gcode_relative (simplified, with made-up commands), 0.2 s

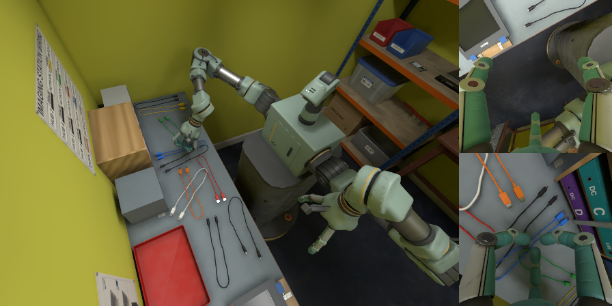R 467 -263 884, 47 0 -88, 35 -92 18, 19, tips 0 -17 133, 15 8 132, -15 9 133. L 269 334 1126, 0 0 -100, 0 -100 0, 142, tips 0 82 147, 71 -41 147, -71 -41 147. Base. Camera 630 325 1714, -34 -45 -82, -86 50 9

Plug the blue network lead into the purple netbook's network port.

T1 G91 G1 X32.5 Y-18.9 Z-1.4 A-1.5 B-2.0 C1.4 S18.6
T2 G91 G1 X0.1 Y-0.3 Z0.1
